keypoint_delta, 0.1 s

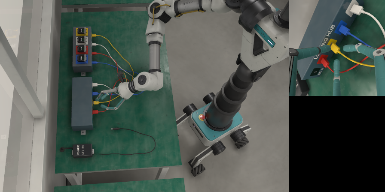R -131 1499 714, -75 66 -6, 65 75 5, 33, tips 0 -23 200, 20 12 199, -20 11 199. Base. Camera 1544, 5 89 45, 100 -6 0

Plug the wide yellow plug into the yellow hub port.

R508502501495489499491492498t500500500i500500500m500500500 B500500500
